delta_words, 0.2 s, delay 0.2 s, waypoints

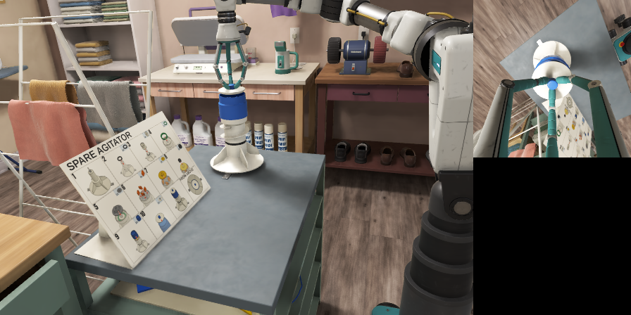R -36 286 1256, 0 100 -1, 11 -1 -99, 17, tips 0 -13 199, 13 8 199, -14 8 199. Base. Camera 586, -3 41 91, 100 7 0

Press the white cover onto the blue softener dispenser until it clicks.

R down 17 near 1 tipaway 0 close 15t500509497i490494497m512494496 B500499500
